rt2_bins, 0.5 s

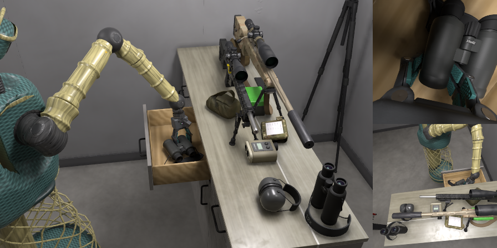R 741 -369 791, -10 -22 -97, -89 45 -1, 65. Camera -504 -1350 2076, 64 49 -59, 60 -80 -1

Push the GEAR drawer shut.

0 121 135 179 121 130 139 119
